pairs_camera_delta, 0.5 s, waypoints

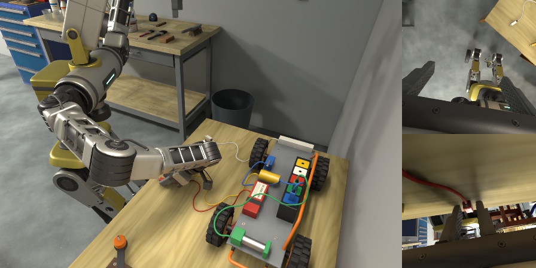R -118 150 877, -68 44 58, -27 59 -76, 24. L -87 -464 984, 0 79 61, -7 61 -79, 110. Base. Camera 669, 0 -79 -61

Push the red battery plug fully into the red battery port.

R: position x=+6 y=-17 z=-14 rotation rx=-1.5 ry=+2.8 rz=-2.9 grip=-24 | L: position x=+0 y=+0 z=+0 | base forward=+0 left=+0 turn_left=+0.0
